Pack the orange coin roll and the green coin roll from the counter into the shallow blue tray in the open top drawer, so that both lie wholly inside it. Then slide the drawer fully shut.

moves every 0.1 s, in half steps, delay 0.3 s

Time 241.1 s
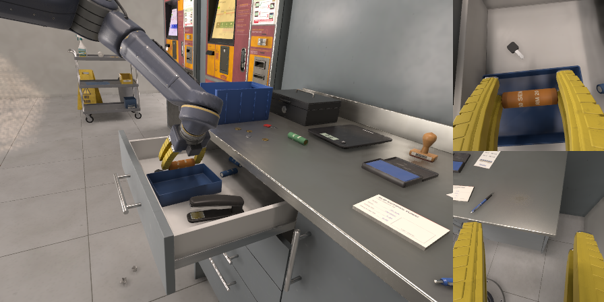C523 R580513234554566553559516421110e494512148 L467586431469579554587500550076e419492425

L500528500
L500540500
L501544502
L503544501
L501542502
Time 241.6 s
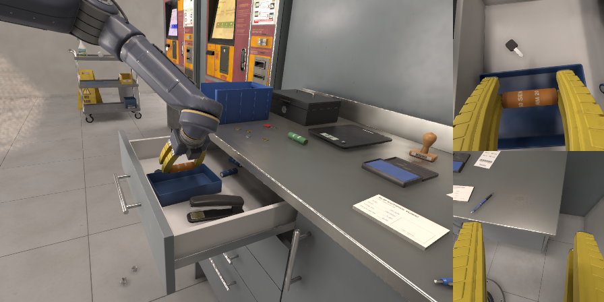C523 R580513234554566553559516421110e494512148 L467590431469579553587500550076e419494425

L503532501
L500522500499500498513
L500512500
hold
hold
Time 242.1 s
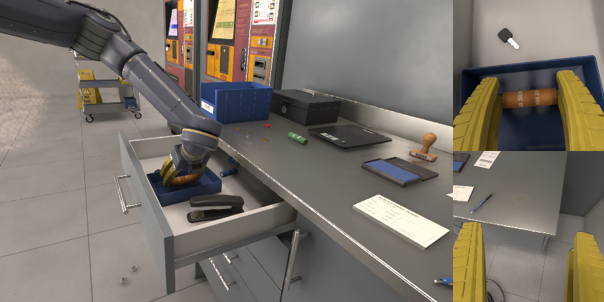C523 R580513234554566553559516421110e494512148 L468601431469579553587500550076e420503422

hold
hold
hold
hold
hold
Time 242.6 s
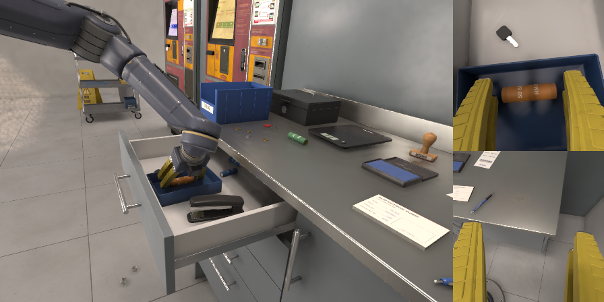C523 R580513234554566553559516421110e494512148 L467602431469579553587500550090e420504422

L500496500
L500478500
L500454500500502500500
L500428500502510499500
L501408502503522501510
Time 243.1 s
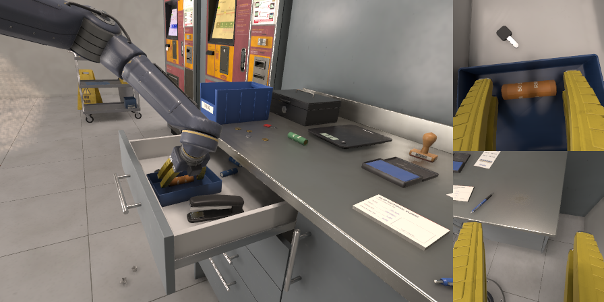C523 R580513234554566553559516421110e494512148 L467601431469579553587500550090e420504422

L501400502503530501500
L503404501503534501500
L508414502503536501500
L520420503503536501500
L532432505500536500500
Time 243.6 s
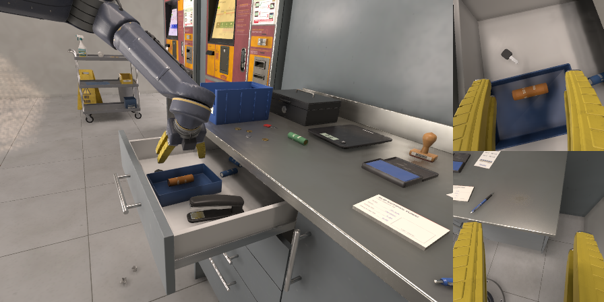C523 R580513234554566553559516421110e494512148 L468580431480578559594499534099e416488427

L545446507500536500500e493452499
L558460510502536499500
L572470511503536501500
L583480514502536499500
L592488514502536499500
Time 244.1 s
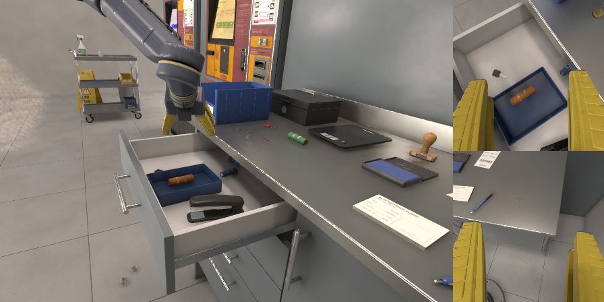C523 R580513234554566553559516421110e494512148 L476561432501577563600498501101e411471429

L594492515504536498500
L596494514504536498500
L596494514501538497500
L597492515501538497500
L597492515503538496500e525516487
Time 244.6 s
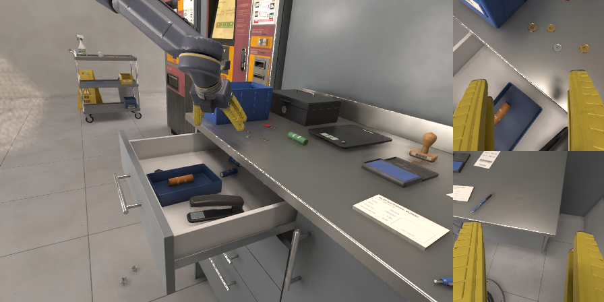C523 R580513234554566553559516420110e494512148 L499557436521576561595499468101e415470427

L596494514504538498500
L596494514504538498500
L596494514501538497500
L596494514501536497500
L595494512501536497500
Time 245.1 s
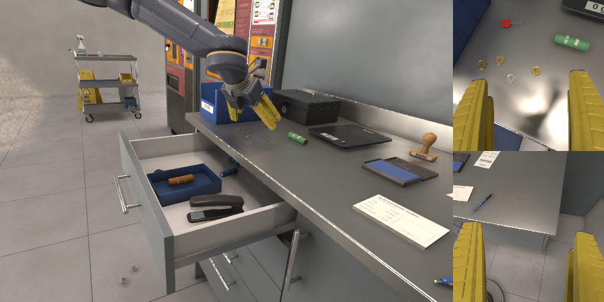C523 R580513234554566553558516420110e494512148 L524555440541575552579500438101e422474424

L586496512503534496500
L576494513503530496500
L558496510501522497500
L537498505501514497500
L517500502
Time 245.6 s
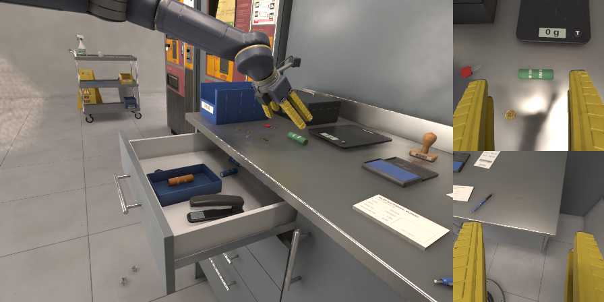C523 R580513234554566553558516420110e494512148 L546554443555574539558500418101e432482417

hold
hold
L500502500500500500500
hold
L500500500
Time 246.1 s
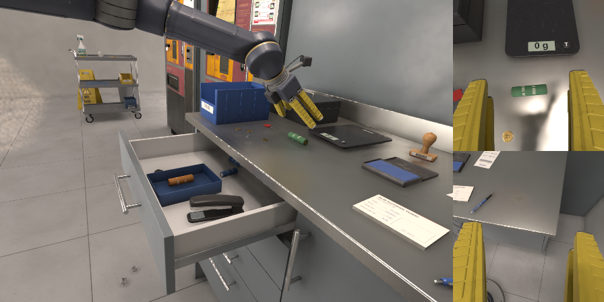C523 R580513234554566553559516421110e494512148 L555553444560573532548500412101e438486412

L501502502
L505518504
L510538506
L513552507
L514556508
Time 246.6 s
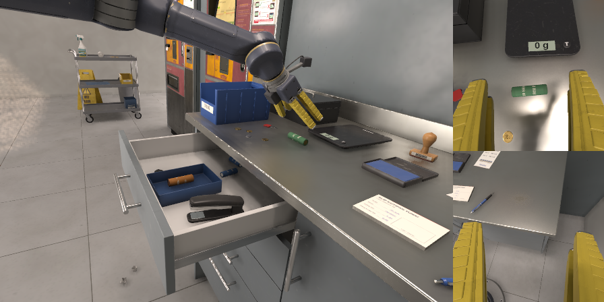C523 R580513234554566553559516421110e494512148 L555553444560573532548500412101e438486412

L511548508
L509534504500500500460
L505518504500500500460
L503508501500500500460
L500502500502500499460
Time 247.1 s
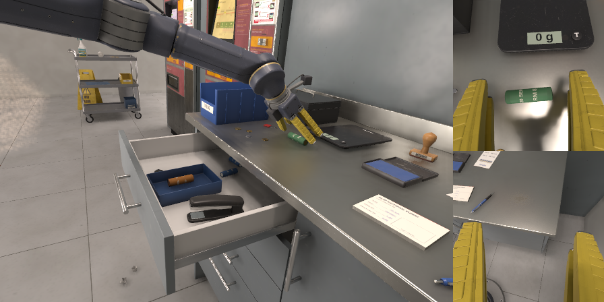C523 R580513234554566553559516420110e494512148 L558566446560573532548500412101e443497406

L500500500502500499460
L499498503500500500460
L500500500500500500490
L500500500500500500490
L500500500500500500490
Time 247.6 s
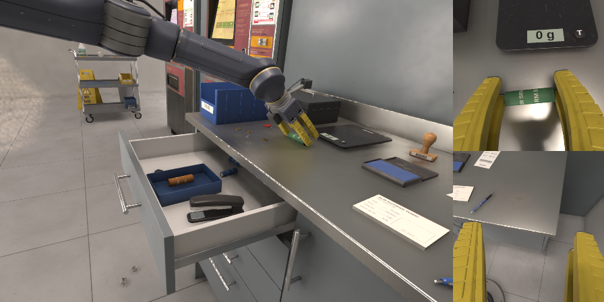C523 R580513234554566553559516421110e494512148 L559568446560573532548500412070e444499404

hold
hold
L499478498500504500500
L494458497501512502500
L476450493501522502500
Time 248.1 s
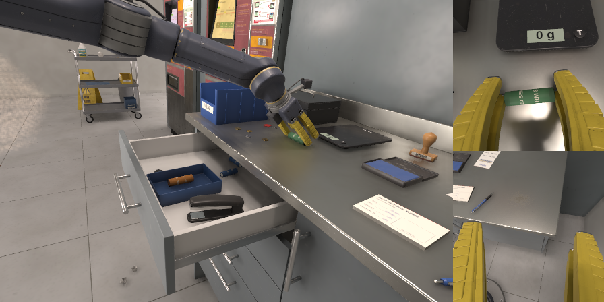C523 R580513234554566553559516421110e494512148 L559568446560573532548500412070e444499404

L455458484499532503500
L429474477499536503500
L411488471499538503500e394472576
L402500467498538501500e393482567
L402502467499538503500
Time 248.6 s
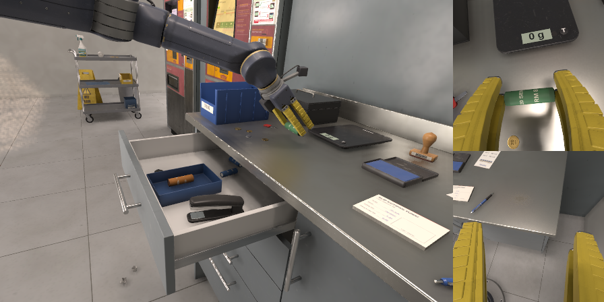C523 R580513234554566553559516421110e494512148 L552558444564574522532501405070e435492414

L401504465499540503500
L404504466499540503500
L402504467499538503500
L402504467499538503500
L402504467499538503500
